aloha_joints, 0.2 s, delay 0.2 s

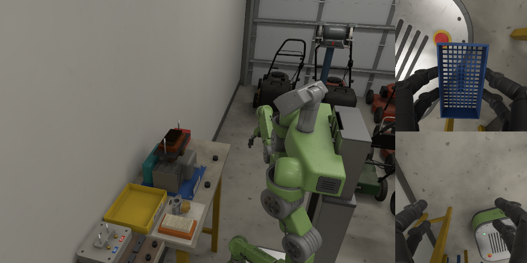R joints 74 -13 86 43 113 156 -125, 200 -605 698, 0 0 -100, -97 26 0, 100, tips 18 -58 147, 18 58 147, -18 58 147, -18 -58 146. L joints -35 -39 22 93 153 91 40, 217 102 365, 0 0 -100, 85 53 0, 58, tips 18 37 147, 18 -37 146, -18 -37 146, -18 37 146. Torso joints 442. Base. Camera 156 1040 1771, 23 -83 -51, -96 -27 0
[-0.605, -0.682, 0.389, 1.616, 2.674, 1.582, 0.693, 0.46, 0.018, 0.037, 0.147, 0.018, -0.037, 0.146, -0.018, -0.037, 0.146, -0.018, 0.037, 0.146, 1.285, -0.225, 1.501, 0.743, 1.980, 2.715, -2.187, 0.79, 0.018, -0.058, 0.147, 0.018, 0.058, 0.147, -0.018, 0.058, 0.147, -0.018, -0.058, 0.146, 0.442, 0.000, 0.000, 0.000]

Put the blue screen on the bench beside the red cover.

[-0.602, -0.685, 0.394, 1.620, 2.668, 1.592, 0.686, 0.34, 0.018, 0.018, 0.143, 0.018, -0.009, 0.140, -0.018, -0.009, 0.140, -0.018, 0.009, 0.139, 1.285, -0.223, 1.502, 0.741, 1.979, 2.716, -2.188, 0.80, 0.018, -0.058, 0.147, 0.018, 0.058, 0.147, -0.018, 0.058, 0.146, -0.018, -0.059, 0.147, 0.442, 0.000, 0.000, 0.000]
